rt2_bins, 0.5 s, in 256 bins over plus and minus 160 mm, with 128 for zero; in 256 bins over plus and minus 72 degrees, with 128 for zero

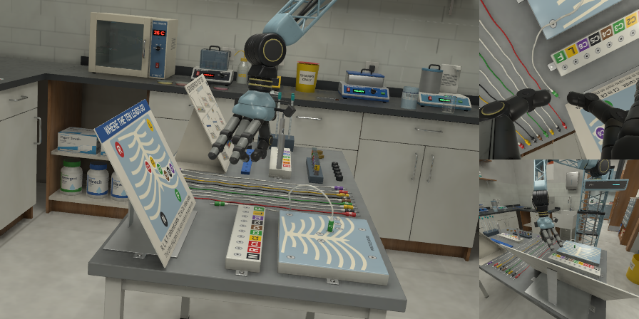R 652 -308 940, 6 11 -99, 65 75 12, 24, tips 0 -25 158, 30 124 157, 0 23 160, -30 125 157. Camera 908 1138 1298, -15 -96 -24, -99 13 9

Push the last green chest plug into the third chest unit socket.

0 163 96 75 127 127 165 213 128 128 128 128 128 128 128 128 128 128 128 128
